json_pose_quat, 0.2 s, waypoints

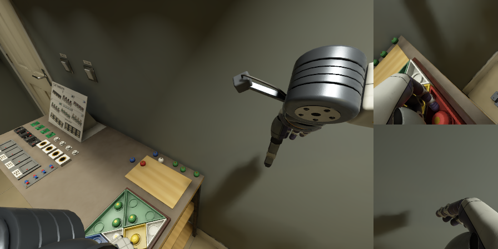R 469 5 467, 0 0 -100, 100 -9 0, 96, tips 15 -12 123, 21 106 124, 4 106 125, -13 107 122, -28 104 102. L 146 291 36, 0 0 -100, -96 28 0, 21, tips 15 -22 124, 15 -71 126, 6 -45 63, -10 -43 56, -22 -41 51. Base. Camera 124 44 750, 67 40 -62, 51 -86 0
{"right": {"position": [0.469, 0.005, 0.467], "rotation": [0.001, -0.737, -0.676, 0.001], "gripper": 0.096, "thumb": [0.015, -0.012, 0.123], "index": [0.021, 0.106, 0.124], "middle": [0.004, 0.106, 0.125], "ring": [-0.013, 0.107, 0.122], "little": [-0.028, 0.104, 0.102]}, "left": {"position": [0.146, 0.291, 0.036], "rotation": [0.001, -0.602, 0.799, 0.001], "gripper": 0.021, "thumb": [0.015, -0.022, 0.124], "index": [0.015, -0.071, 0.126], "middle": [0.006, -0.045, 0.063], "ring": [-0.010, -0.043, 0.056], "little": [-0.022, -0.041, 0.051]}, "base": [0.000, 0.000, 0.000]}

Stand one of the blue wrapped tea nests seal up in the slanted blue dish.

{"left": {"position": [0.145, 0.290, 0.053], "index": [0.015, -0.072, 0.126], "middle": [0.006, -0.043, 0.070], "ring": [-0.010, -0.042, 0.060], "little": [-0.021, -0.039, 0.056]}}
